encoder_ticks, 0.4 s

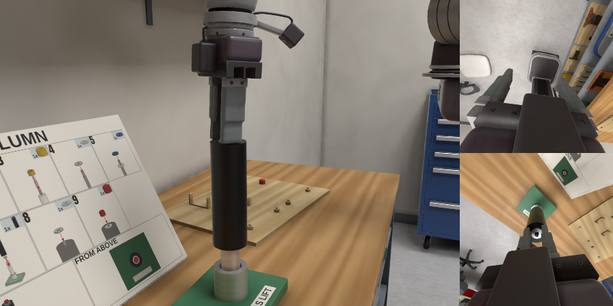R joints 40 38 3 94 0 41 -2, 411 -486 266, 5 -4 -100, -62 -78 0, 23. L joints -6 14 29 111 0 26 6, 382 157 231, 0 0 -100, 0 -100 0, 94. Torso joints 815. Base. Camera 879 -250 356, -88 -43 -22, -44 90 -2
2507,2482,2087,3117,2051,2513,2024,23,1985,2207,2383,3306,2047,2344,2112,94,815,0,0,2048

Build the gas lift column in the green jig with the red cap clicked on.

2507,2484,2087,3115,2051,2512,2025,38,1985,2208,2383,3305,2047,2344,2112,94,815,0,0,2048
